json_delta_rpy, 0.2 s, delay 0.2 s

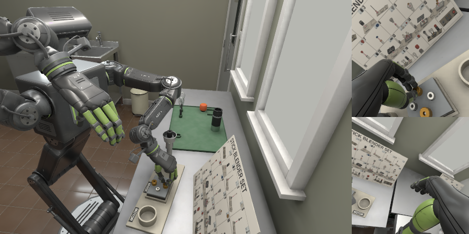R 392 -245 443, 0 0 -100, 100 0 0, 96, tips 15 -12 123, 21 106 124, 4 106 125, -13 107 122, -28 104 102. L 463 -23 77, 0 0 -100, -99 -13 0, 3, tips 15 -38 124, 23 -56 126, 7 -56 125, -9 -40 66, -21 -39 60. Base. Camera 709 -552 721, -32 80 -51, 92 39 3

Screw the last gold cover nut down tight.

{"right": {"position": {"x": 0.0, "y": -0.3, "z": -0.1}}, "left": {"position": {"x": 0.8, "y": 0.2, "z": 0.1}, "rotation": {"roll": -0.1, "pitch": -0.1, "yaw": 23.5}}}
